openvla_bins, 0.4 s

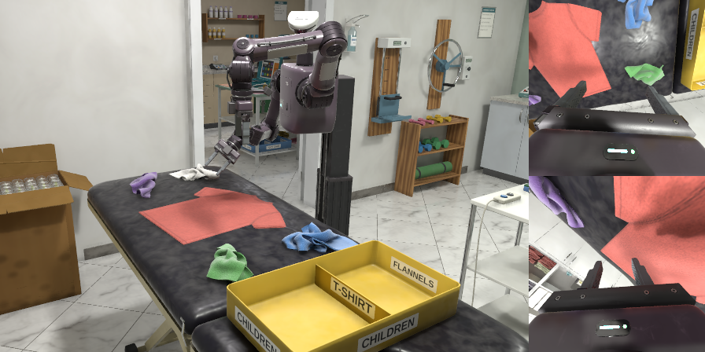R -222 -33 2055, -63 75 -20, 77 64 -4, 53. L -73 -129 1555, -1 95 31, 24 30 -92, 110. Base. Camera 1576, 2 -95 -31

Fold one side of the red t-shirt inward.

123 132 156 115 175 104 106 128 128 128 128 128 128 255 128 128 128
